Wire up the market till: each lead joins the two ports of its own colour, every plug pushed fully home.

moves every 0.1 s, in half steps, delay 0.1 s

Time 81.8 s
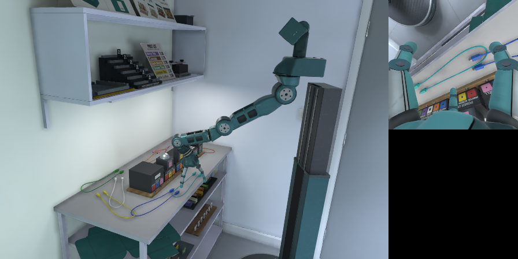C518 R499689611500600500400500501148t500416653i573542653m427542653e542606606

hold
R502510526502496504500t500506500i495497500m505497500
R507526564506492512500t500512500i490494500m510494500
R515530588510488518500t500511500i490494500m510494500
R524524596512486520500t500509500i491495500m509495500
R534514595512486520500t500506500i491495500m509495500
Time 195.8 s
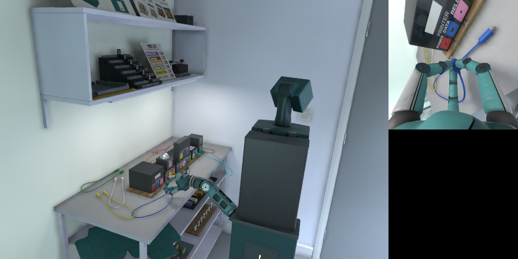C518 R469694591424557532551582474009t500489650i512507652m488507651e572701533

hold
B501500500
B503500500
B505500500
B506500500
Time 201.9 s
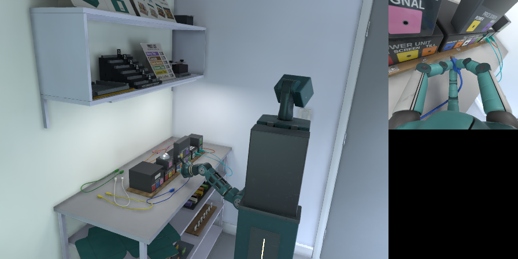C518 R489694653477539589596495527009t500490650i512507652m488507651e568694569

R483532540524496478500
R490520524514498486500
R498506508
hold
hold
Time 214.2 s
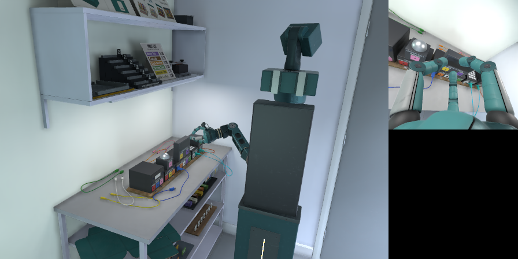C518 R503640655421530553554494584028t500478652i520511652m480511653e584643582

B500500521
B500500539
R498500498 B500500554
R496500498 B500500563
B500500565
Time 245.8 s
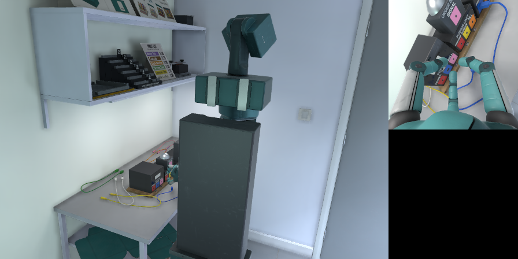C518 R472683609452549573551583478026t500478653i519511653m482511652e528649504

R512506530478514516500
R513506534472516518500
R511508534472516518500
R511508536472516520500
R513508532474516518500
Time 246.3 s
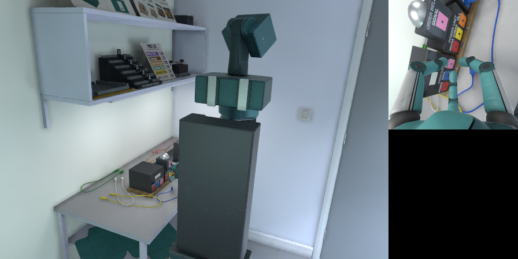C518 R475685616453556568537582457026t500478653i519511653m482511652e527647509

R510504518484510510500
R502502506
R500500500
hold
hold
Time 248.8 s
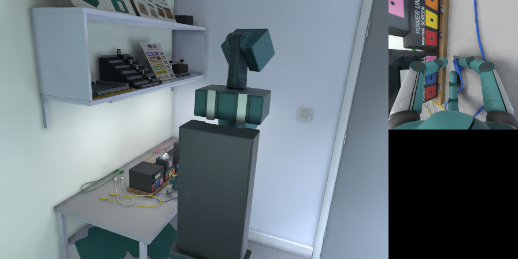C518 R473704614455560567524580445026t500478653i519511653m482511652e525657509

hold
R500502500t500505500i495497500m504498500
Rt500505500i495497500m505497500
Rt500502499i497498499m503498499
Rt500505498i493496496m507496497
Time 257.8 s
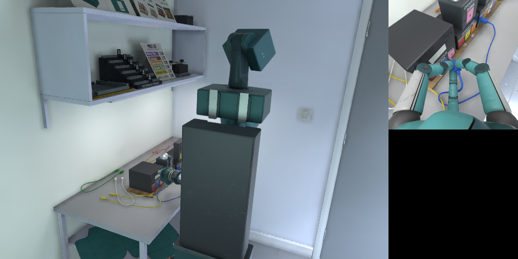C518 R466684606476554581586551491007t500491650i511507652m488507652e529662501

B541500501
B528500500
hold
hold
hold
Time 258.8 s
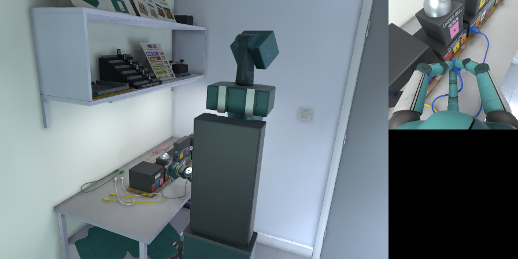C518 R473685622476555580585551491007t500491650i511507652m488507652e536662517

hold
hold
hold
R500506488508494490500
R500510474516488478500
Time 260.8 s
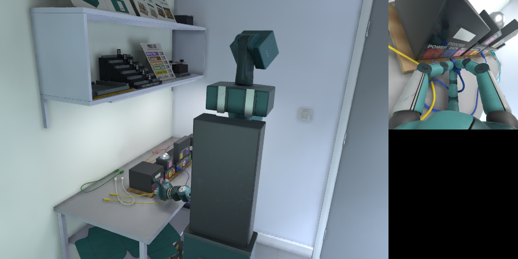C518 R460699604470526592592483535007t500491650i511507652m488507652e537663510

hold
hold
hold
R490500504504502500500t500501500i492495496m508495496
R484502508508504500500
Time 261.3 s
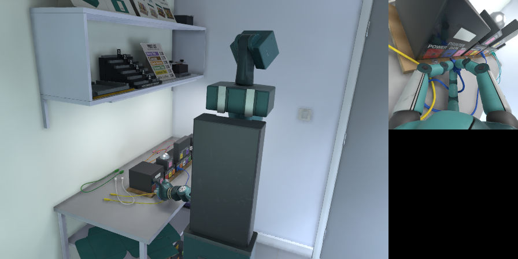C518 R460699605470526592592483535007t500491650i511507652m488507652e537663511

R486502506506504500500
R490502502
R494500502
R496498500i491495495
hold
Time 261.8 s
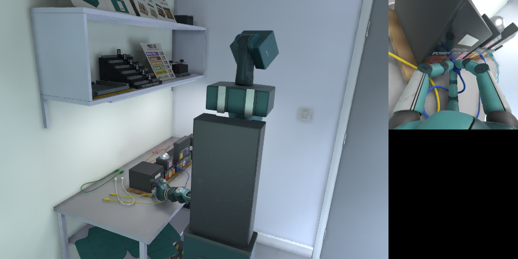C518 R457699606472522593593482532007t500492650i511507652m488507652e534662513

R498500498500498500500
R500502500498486500500
R504502502496474502500
R506500504496470504500
R504502504496470506500
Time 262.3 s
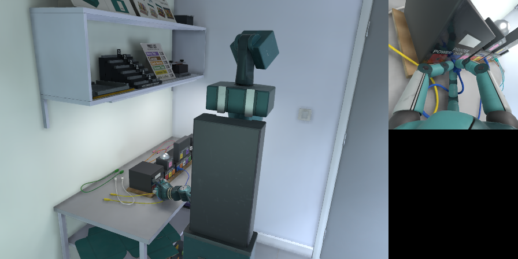C518 R457699606460524589588483544006t500492650i511506652m488507652e535662513

R504502504496468504500
R504502504496470504500
R502502504496480502500
hold
hold
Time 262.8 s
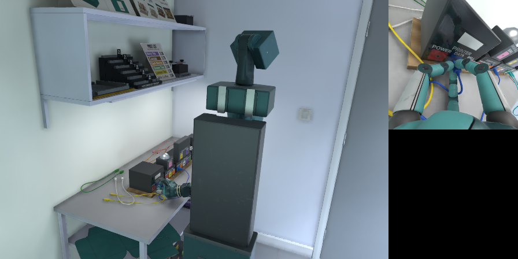C518 R458699606440524576576488564006t500492650i511506652m488507652e536661519

R500500500500500500500i492495496
R500500500500498500500
R498504502498488500500
R500504504496476502500
R502504506496470504500
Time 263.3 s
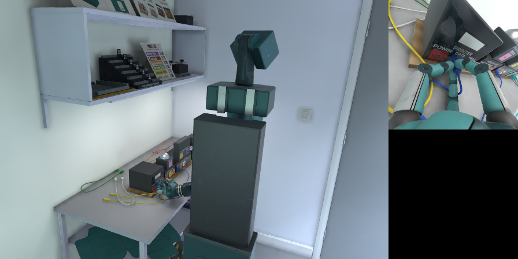C518 R458699606435524572572489569006t500492650i511506652m488507652e536661520

R502504508494470504500
R502504508494468504500
R502504508496470502500
R502502506496482500500
hold
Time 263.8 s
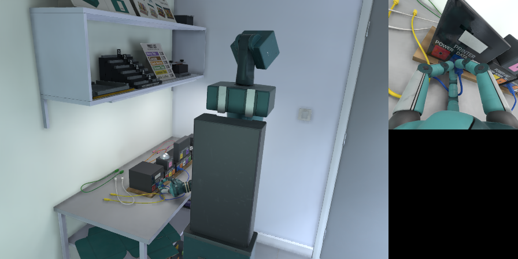C518 R459700607417524550551494586006t500492650i511506652m488507652e534655536

hold
hold
R496504500500500500500
hold
hold
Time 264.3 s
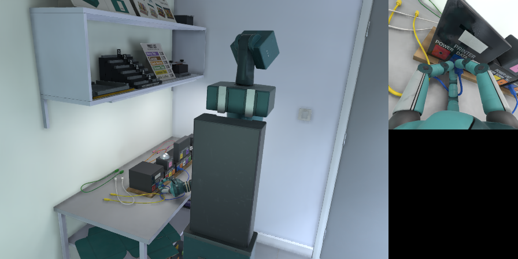C518 R459700607416524550550495587006t500492650i511506652m488507652e534654538

R496506502t500502499i490494495m510494495
R496508502t500507496i484491490m516491490
R494504500492500502500t500509494i480488487m520488487
R494502498486500504500t500507496
R494500500
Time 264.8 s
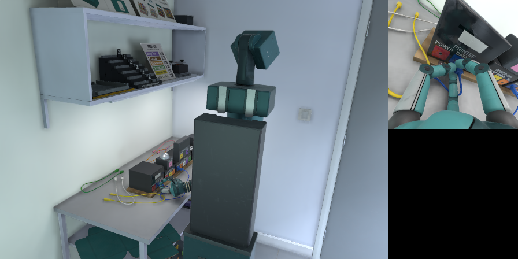C518 R459699607416524549550500587001t500499646i511506652m489506651e534653540

R496500504498500498500
R496504504506500496500i479488487
R496508506512500494500
R494510504514500492500
R492510500512500492500
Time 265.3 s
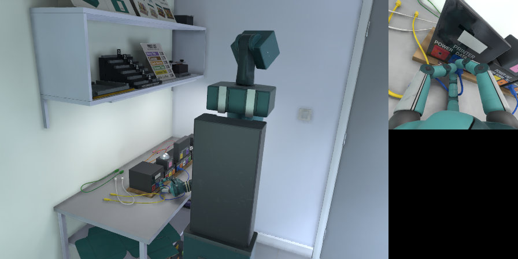C518 R459700607416523550550494587001t500499646i511506652m489506651e534653539

R490508500
R490504500498500498500
R492500502490500502500m519489488
R494500506486498504500
R494502506
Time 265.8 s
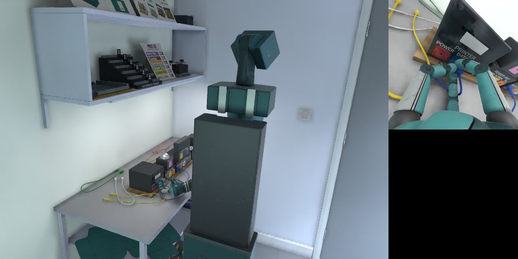C518 R458700607417524550550494586001t500499646i511506652m489506651e534654538

R494506504498500500500
R492506504
R492506504500500498500
hold
hold
R490506504500506498500t500509494i471483478m528484479
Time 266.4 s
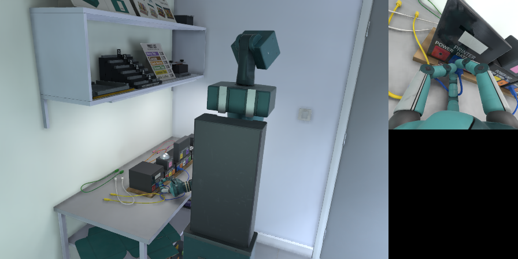C518 R458700607416523549550495587001t500499646i511506652m489506651e533653539

R488508504500510498500t500513490i466480471m532481473
R486508504498508498500t500513490m533481472
R484508506
hold
hold
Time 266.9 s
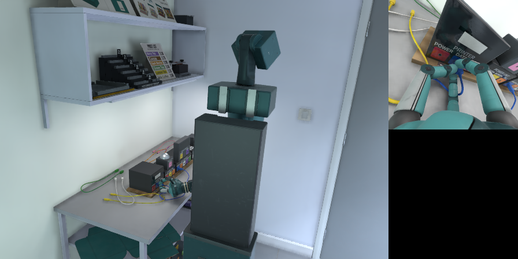C518 R458699607419523554554495584001t500501645i511506652m490506651e533655536

hold
R484510508
R480510508
hold
hold
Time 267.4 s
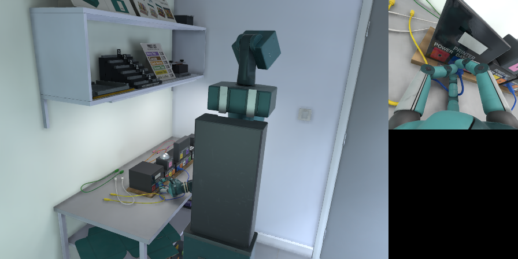C518 R457699607419523554554495584001t500501644i511506652m490506651e533655537

R478512508
R476514510
R476514510
hold
hold
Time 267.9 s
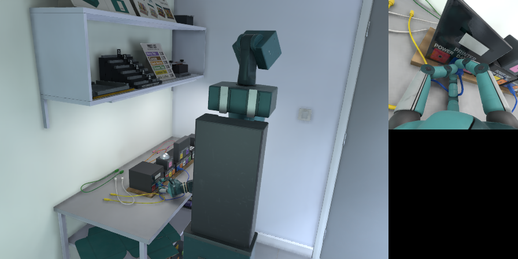C518 R457700607419523554555494584001t500501644i511506652m490506651e532654538

R480512508
Rt500511492m532482473
R488506504t500504497i474485480m524486482
R498500500t500489504i492496494m506496495
R500498500494498492500t500478508i506504500m493504501
R500498500492498486500t500477508i509505501m491505502
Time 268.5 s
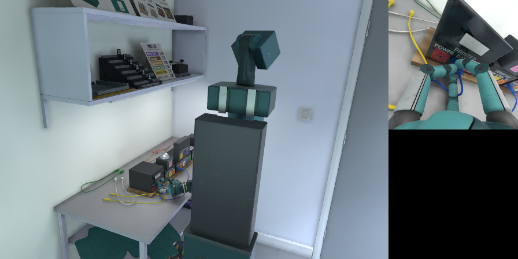C518 R457700607419524554554495584001t500499645i511507652m489506651e533655536

R504496496492500482500t500486504i509505502m491505502
R512496496492500480500m492504502
R524496492490500482500i501501500
R536496487492500486500
R552494477498500496500
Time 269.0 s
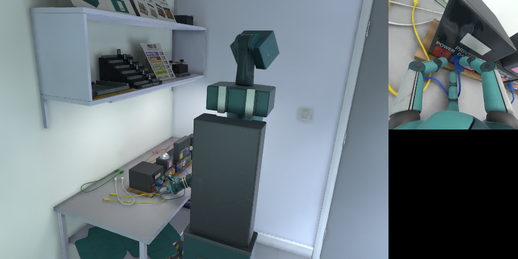C518 R460699606424541551553493585030t500477652i520512652m479512653e536658530

R567484469504500506500t500501500m498501500
R569462467508500516500
R560446471510500522500m501499500
R534462483508500514500m503498499
R510486496
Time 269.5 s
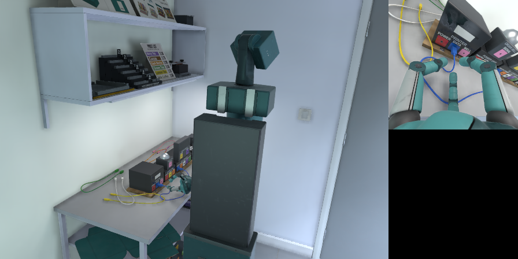C518 R477690598421531553554494584030t500478652i520511652m478513653e544662518

R498498502500500502500
hold
hold
R519480466
R537462431
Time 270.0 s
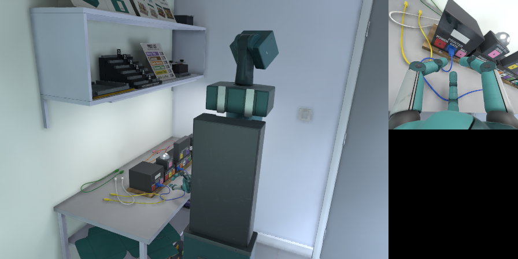C518 R477690598421530553554494584028t500478652i520511652m480511652e544662518

R543456417
R539456423
R523474454
R506494486
hold
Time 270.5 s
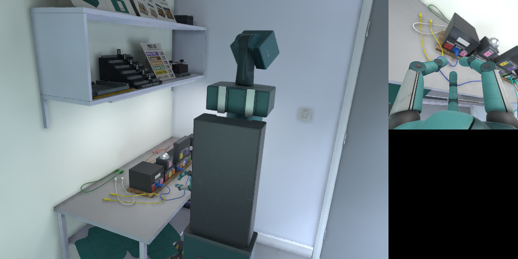C518 R486679580421531553554494584028t500478652i520511652m480511652e547664499

hold
hold
R500498500
B502500500
B509500500
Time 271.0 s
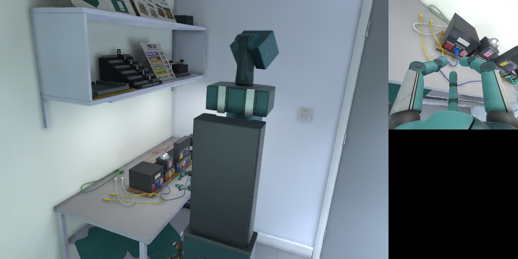C518 R486680580421530553554494584028t500478652i520511652m480511652e547664499

B519500500
B529500500
B538500500
B546500500
B553500500
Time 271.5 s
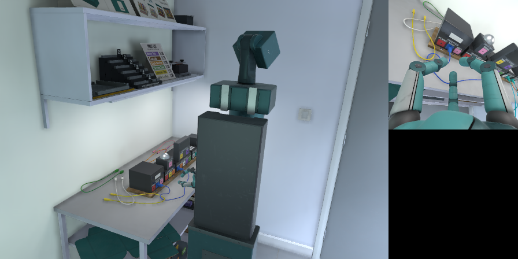C518 R491679591421530553554494584028t500478652i520511652m480511652e552664510

B559500500
B563500500
B566500500
B567500500
B567500500
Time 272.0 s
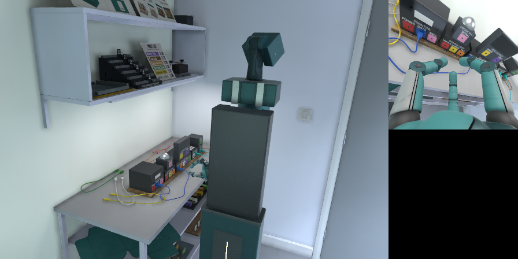C518 R504680621421530553554494584028t500478652i520511652m480511652e565664540

B565500500
B562500500
B558500500
B552500499
B544500499
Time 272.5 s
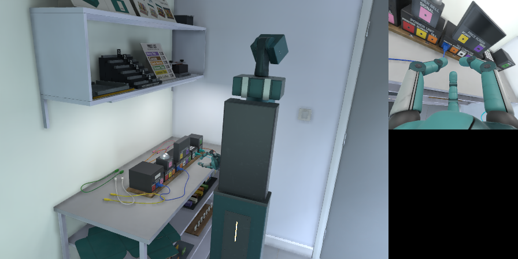C518 R518680654421530553554494584028t500478652i520511652m480511652e579664573

B536500500
B528500500
B518500500
B508500500
B502500503
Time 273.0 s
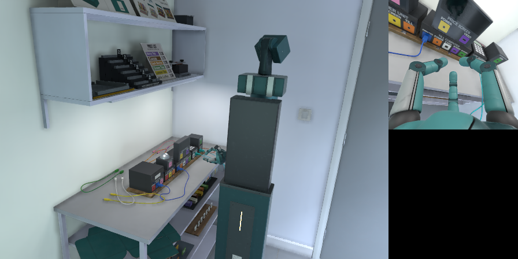C518 R526680671421530553554494584028t500478652i520511652m480511652e586664589

B499500508
B499500515
B500500522
B500500529
B500500536
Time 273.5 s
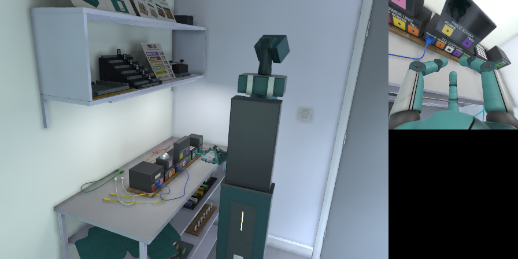C518 R521679668419530550550494586028t500478652i520511652m480511652e585664590

R498500498 B500500542
B500500547
B500500552
B500500558
B500500563
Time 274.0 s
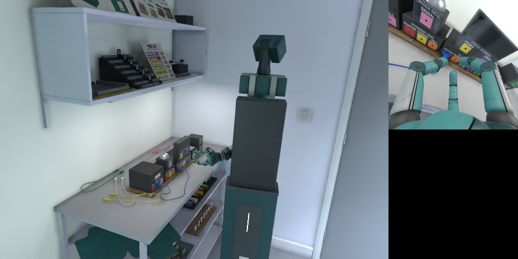C518 R504680656411530533533494594028t500478652i520511652m480511652e581664591

B500500567
B500500570
B500500574
B500500577
B500500579
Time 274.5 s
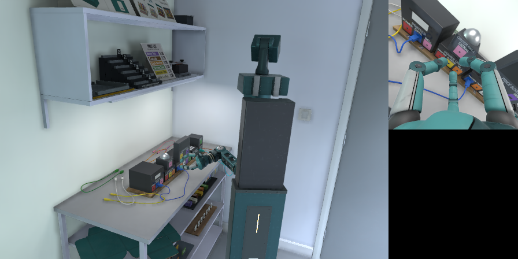C518 R486680636405530511510494599028t500478652i520511652m480511652e577664591

R500500498 B500500581
B500500583
B500500584
B500500584
B500500583
